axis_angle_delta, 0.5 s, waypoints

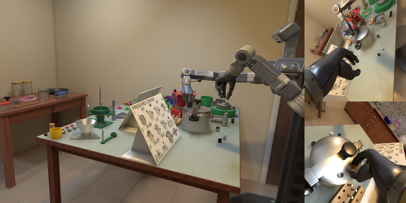R 593 12 171, 0 0 -100, -38 92 0, 25, tips 15 27 124, 24 67 126, 6 67 125, -10 40 66, -21 39 59. L 359 351 312, 0 0 -100, -62 79 0, 21, tips 15 -29 124, 24 -65 125, 6 -65 126, -10 -40 66, -22 -39 60. Base. Camera 368 1457 493, 32 -92 -21, -94 -33 4

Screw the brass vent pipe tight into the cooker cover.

right position: 0.0 0.0 0.0; rotation: 0.14 -0.48 -0.87 0.1; gripper: 1.4; thumb: 0.0 0.5 0.0; index: 0.0 -0.9 0.0; middle: 0.0 -0.7 0.0; ring: 0.0 0.0 0.0; little: 0.0 0.0 0.0
left position: 0.0 0.0 0.1; gripper: 2.1; thumb: 0.0 0.0 0.0; index: 0.0 0.0 0.0; middle: 0.0 0.0 0.0; ring: 0.0 -0.1 -0.1; little: 0.0 0.0 0.0
base: 0.0 0.0 0.0
